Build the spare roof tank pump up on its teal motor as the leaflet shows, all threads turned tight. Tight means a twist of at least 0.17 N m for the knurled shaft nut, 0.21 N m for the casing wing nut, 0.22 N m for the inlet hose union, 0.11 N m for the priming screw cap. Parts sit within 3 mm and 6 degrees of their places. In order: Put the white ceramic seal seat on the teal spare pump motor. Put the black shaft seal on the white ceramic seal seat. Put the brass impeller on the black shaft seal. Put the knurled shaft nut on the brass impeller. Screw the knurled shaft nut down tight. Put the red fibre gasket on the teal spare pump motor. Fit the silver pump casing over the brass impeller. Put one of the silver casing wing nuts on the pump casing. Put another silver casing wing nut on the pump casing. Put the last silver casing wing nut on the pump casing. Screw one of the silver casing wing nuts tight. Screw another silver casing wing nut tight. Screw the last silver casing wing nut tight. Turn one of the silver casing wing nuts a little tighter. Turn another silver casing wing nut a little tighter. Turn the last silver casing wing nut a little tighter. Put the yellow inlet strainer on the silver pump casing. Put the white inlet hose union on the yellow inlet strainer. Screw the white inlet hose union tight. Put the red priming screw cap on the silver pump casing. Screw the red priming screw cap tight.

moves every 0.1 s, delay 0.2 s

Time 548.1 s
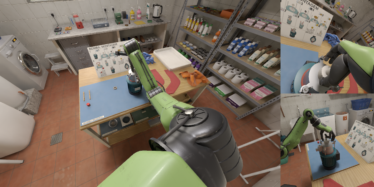C553 R484610399500600500504500600050t514512625i524577625m506578625r490540566e520605327 E462552

R504501484500501500500t500501500
R509499493500504500500t499498500
R511500498500505500500
R512500498500505500500t499499500m500495499
R513500496500506500500
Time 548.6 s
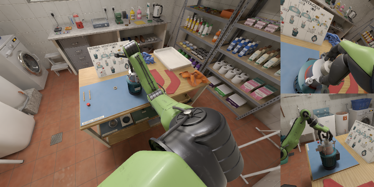C553 R485610394500600500506500600048t516517624i524578625m506582626r490540566e521607325 E462552

R513500497500505500500m500495500
R509500507499504500500i498496500m500496500
R504500517i498494500m500499500
R497500515500499500500i499497500m500501500
R492500507501496500500i501500500m500502500
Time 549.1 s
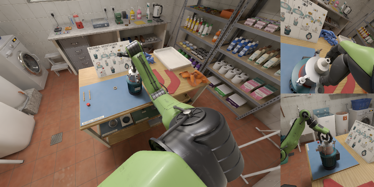C553 R490610395500600500514500599046t515516624i524578625m506576625r490540566e525607326 E462552

R489500502500495500500i501501500
R488499502500495500500
R487500503500495500500t504503500
R488500502501496500500t504504500
R492500492501497500500t504505500
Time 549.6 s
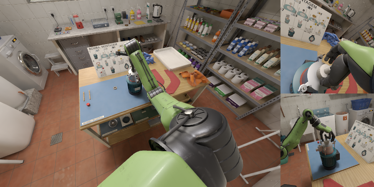C553 R486610399500600500506500600050t512512624i524577625m506578625r490540566e521605327 E462552

R497500482500498500500t502505500
R503500484500501500500t500501500
R508499493500504500500t499499500
R512501498499505500500
R513501498499505500500t499499500m499495499
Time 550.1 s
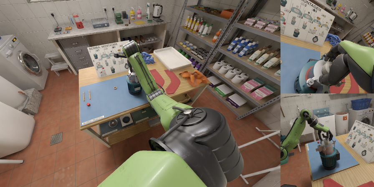C553 R484610394500600501504499600047t516517624i524577625m507581626r490540566e521608325 E462552

R513500496500506500500
R513500497500505500500i499498500m499495499
R509500507500504500500m500496500
R504500517i498494500m500500501
R497499515500499500500i499497500
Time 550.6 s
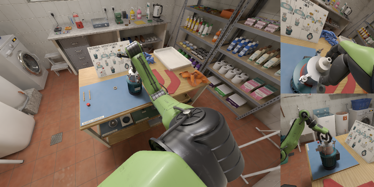C553 R490610393500600500513500599048t515516624i525581625m506577625r490540566e525608325 E462552

R491500507500496500500i500499500m500502500
R489500502500495500500i501501500
R488499502500495500500
R487500503500495500500t503503500i500501500
R488500502500496500500t504505500
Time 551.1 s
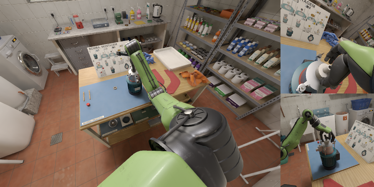C553 R487610398500600500508500600050t513513624i524577625m506578625r490540566e522605327 E462552

R492500492500497500500
R497500482t502505500
R504500484500501500500t500501500
R509500493500503500500t499499500
R511501498500505500500
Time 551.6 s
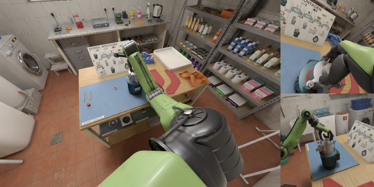C553 R483610394500600500503500600046t516517624i524578625m506579625r490540566e520607325 E462552

R512500498500506500500m500495499
R513500496500506500500m500495499
R513500497500505500500m500495499
R509500507499504500500i499496500m499496500
R504500517i499494499m500499500
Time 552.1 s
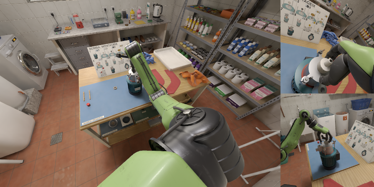C553 R489610393499600501511500599049t515516624i524582626m507578625r490540566e524608325 E462552

R497500515500499500500i500497500m500501501
R492500507500496500500i500499500m500502500
R489500502500495500500i500501500
R488499502501495500500i500501500m500501500
R487500503501495500500t503503500
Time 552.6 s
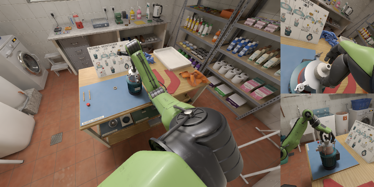C553 R488610398500600499510501599048t513514624i524577625m506577625r490540566e523605327 E462552

R488500502500495500500t504504500
R492500492t504505500
R497500482t502505500
R503500484500501500500t500501500
R508499493500503500500t499499500
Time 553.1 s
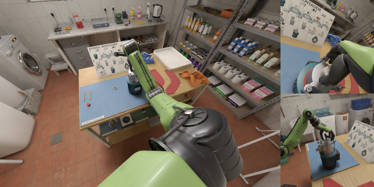C553 R483610396500600500503500600047t516516624i524578625m506578625r490540566e520606326 E462552

hold
Rt499499500m499495499
R501500499m499494499
Rm499494499
Rm499493499
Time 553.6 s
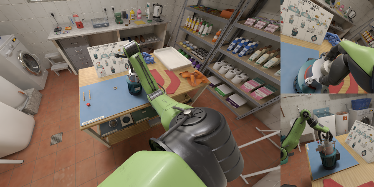C553 R485610393500600500505500600049t516516624i524578625m507581626r490540566e521608325 E462552

R502500499500501500500
R506500498500503500500m500492498
R511500496500505500500
R513500495500505500500m500492498
R512500496500505500500m499492499
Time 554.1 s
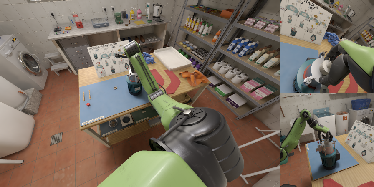C553 R486610393500600500508500600049t515516624i524579625m506580625r490540566e522608325 E462552

R509500506499504500500i499495500
R504500517i499494500m500498500
R497499516500499500500m500504501
R491500508501496500500i500500499m501505501
R489500502501495500500i500501500m500505501
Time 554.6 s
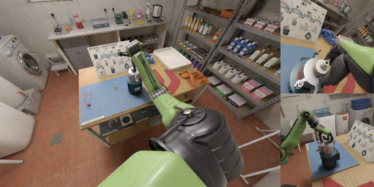C553 R490610397500600500514500599044t515516624i523577625m506572624r490540566e524606327 E462552

R488499501500495500500
R487500502500495500500t503504500m500501500
R488500502500496500500
R492500492500497500500t502505500
R497500482t502504500
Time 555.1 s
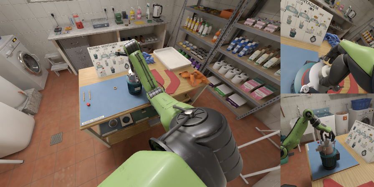C553 R484610399500600500505500600049t515513624i524578625m506578625r490540566e520605327 E462552

R504501484500501500500t500501500
R509500493500503500500t499499500
R511500498500505500500
R513500498500506500500m499495499
R513500496499506500500m499494499
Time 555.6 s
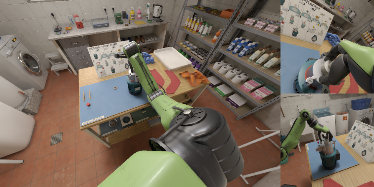C553 R485610393500600500505500600048t515517624i524578625m507582626r490540566e522608325 E462552

R513500496499505500500
R509500507500504499500m500496500
R505500517i499493499m500499500
R498499515500499500500m500502500
R491500507500496500500i500499500
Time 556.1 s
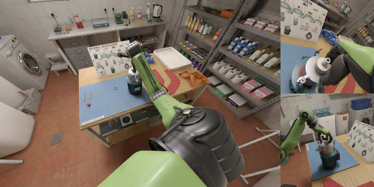C553 R490610395500600500514500599046t515516624i524578626m506576625r490540566e525608326 E462552

R488500502500495500500i500501500
R488500501500495500500t502502500
R488500503500495500500i500501500
R489500503500496500500t503504500
R493500492500497500500
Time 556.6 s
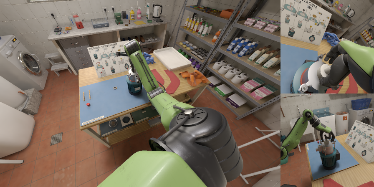C553 R486610398500600500506500600049t514513624i524577625m506578625r490540566e521606327 E462552

R497500481t502505499
R503500484500501500500t500501500
R509500493500504500500
R512501497500505500500t499498500m500497500
R512500498500505500500t499499500m500495500
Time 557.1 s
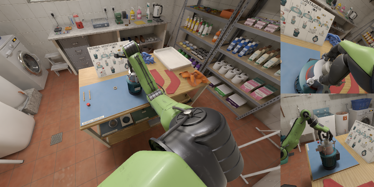C553 R484610394500600500504500600047t516517624i524578625m506582625r490540566e521608325 E462552

R513500496500506500500m500494499
R513500497499506500500m500494499
R509500507i499495500
R505499517i498493500m500500501
R498499515500499500500i499497500m500502500
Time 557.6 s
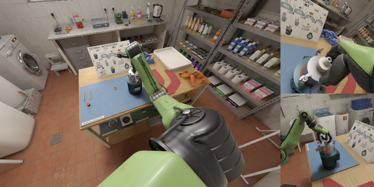C553 R490611393500600500513500599048t515516624i524582625m506576625r490540566e525608325 E462552

R492500507500497500500i500501500m500502500
R489500502500495500500
R488500501501495500500
R488500503501495500500t502503500
R490500503500496500500t503504500
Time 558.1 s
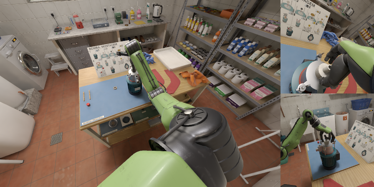C553 R487610398500600500508500600050t513513624i523578625m506577625r490540566e522605327 E462552

R499500497500500500500t502505500
R509500489500504500500t502505500
R510500490500504500500t501504500
Rt499500500
hold
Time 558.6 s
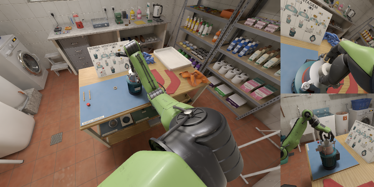C553 R487610396500600500508500600046t516517624i524578625m506577625r490540566e522606326 E462552

Rt499498500
R498500499500499500500
R492500495500496500500
R488499492500494500500
R494499494500497500500
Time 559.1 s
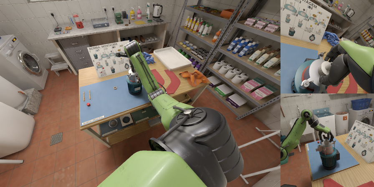C553 R486610395500600500507500600046t515516624i524578625m506577625r490540566e522607326 E462552

R504500497500502500500
R510500498500505500500
R513500497500505500500m499495500
R513500496500505500500
R512500497500505500500i499497500m500495499
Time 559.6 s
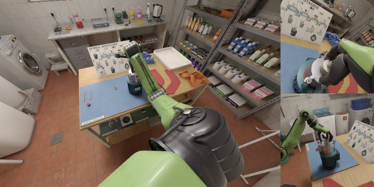C553 R486610393500600500507500600049t515516624i524579625m507581626r490540566e522608325 E462552

R509500507499504500500i499495500m500496499
R505500517i499493500m500500499
R497499515500499500500i500497500m500502500
R491500507501496500500i500501500
R489500502501495500500i500501500
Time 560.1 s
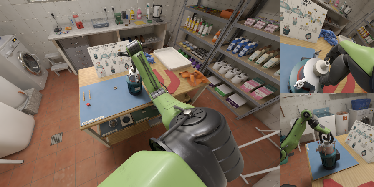C553 R490610397500600500513500599045t515516624i524577626m506576625r490540566e524606327 E462552

R488499501500495500500i500501500
R488500503500496500500t502504500
R489500503500496500500
R492500492500497500500t502505500
R497500481
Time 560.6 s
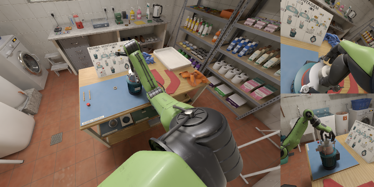C553 R484610399500600500504500600050t515513625i524577626m506578625r490540566e520605327 E462552

R504501484500501500500t500501500
R509500493500503500500t499499500
R511500498500505500500m500497500
R512500498500506500500
R513500496499506500500m499494500
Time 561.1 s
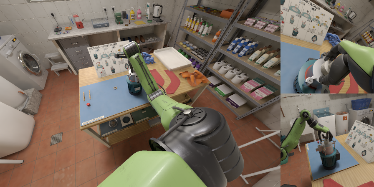C553 R485610393500600500505500600048t515517625i524578626m507582625r490540566e522608325 E462552

R513500497499505500500
R509500507500504500500m499496500
R505500517i499494500m500500499
R498499515500499500500m500501500
R491500507500496500500i500499500m501502500
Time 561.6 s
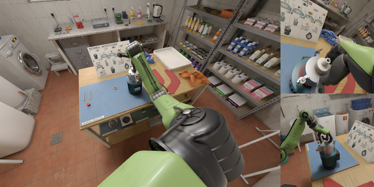C553 R490610395500600500514500599046t515516625i524579626m506576626r490540566e525608326 E462552

R488500502500495500500i500501500
R488499501500495500500m500501500
R488500503500495500500t503504500
R490500503500496500500
R500500496500500500500t502505500
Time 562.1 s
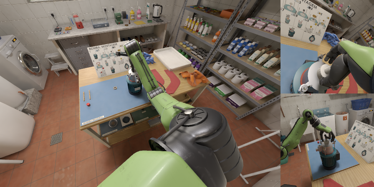C553 R485610398500600500506500600050t513513625i524577626m506578625r490540566e521606327 E462552

R510500489500504500500t501505499
R510500491
Rt499500500
Rt499498501
R499501500
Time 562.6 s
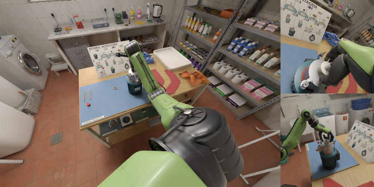C553 R487610396500600500507500600045t516518624i524578626m506578625r490540566e522607326 E462552

R499500499
R493500495500497500500
R488499492500495500500
R494500493
R504500496500502500500
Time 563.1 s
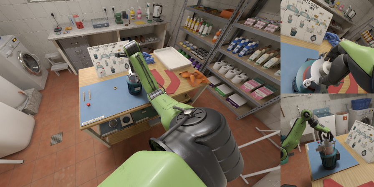C553 R485610395500600500505500600047t515516625i524578626m506579625r490540566e521607326 E462552

R510500498500505500500m500496500
R512500498500505500500t500500499m500495499
R513500496500505500500m500494499
R513500497500506500500m500495499
R509500507i499495499m500495499
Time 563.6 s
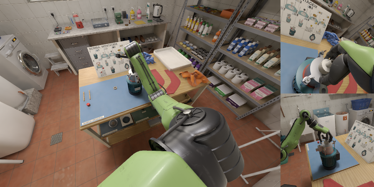C553 R488610393500600500509500600049t515516625i525581626m506580626r490540566e523608325 E462552

R504500517i499493499m500499500
R497499515500499500500i499497499m500502500
R492500507500497500500i500501500
R489500502500495500500
R488499501500495500500
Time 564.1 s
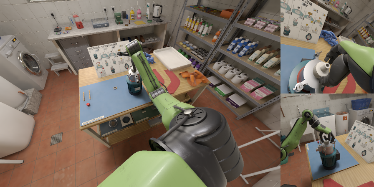C553 R489611398500600500512500599047t514514624i523576625m506577625r490540566e524606327 E462552

R488499503500495500500
R489500503500496500500t502504500
R492501492500497500500t502505500
R497501481
R504500484501501500500t500501500
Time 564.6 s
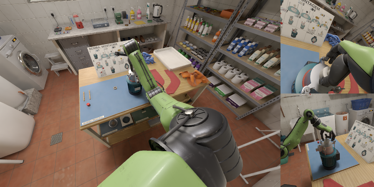C553 R484610398500600500503500600048t515514624i524578625m506578625r490540566e520605327 E462552

R509499493500504500500t499499500
R511500498499505500500
R512500498500505500500m499495499
R513500496500505500500m499494499
R513500496500505500500m500495500
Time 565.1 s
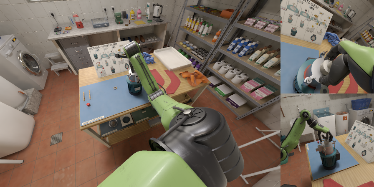C553 R486610393500600500507500600049t515516624i524579625m507581625r490540566e522608325 E462552

R509500507499504500500i499495500m500496500
R504500517m500500501
R497499515500499500500m500502500
R492500507500497500500i500500501
R489500502500495500500i500501500
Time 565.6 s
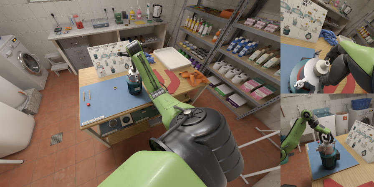C553 R490611397500600500513500599046t515516624i524577625m506576625r490540566e524606327 E462552

R488499502501495500500
R488500503501495500500t502503500
R490500503500496500500t503504500
R500500496500500500500t502505500
R509500489500504500500t502505500
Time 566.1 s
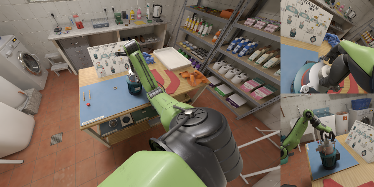C553 R484610399500600500504500600050t514513624i524578625m506578625r490540566e521605327 E462552

R509500491500504500500
R504500496t499500500
Rt499499500
Rt499498500
hold
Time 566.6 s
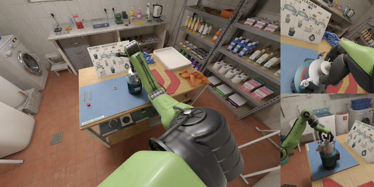C553 R487611396500600500508500600046t516517624i524578625m506578625r490540566e522607326 E462552

R500499500500496497500
R499500500500492495500
R498501500500488493500
R498501499500486491500
R498500499501486491500
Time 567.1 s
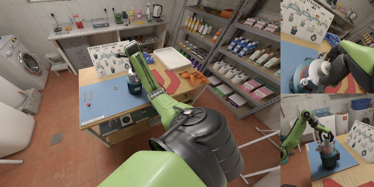C553 R487611396505600500500500600047t515516624i524578625m506578625r490540566e522607326 E462552

R499500499502486492500
R499501498502487492500
R498501499501490494500
R498500500501494497500
R499500500500498499500
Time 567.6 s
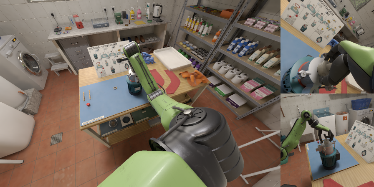C553 R487611395520598506475500597047t515516624i524578625m506578625r490540566e521608325 E462552

hold
Rt500504500i500496500m500496500
R500499499500500500500t500505500i500495500m500495500
Ri500495500
R500500500t500504500i500495500m500495500
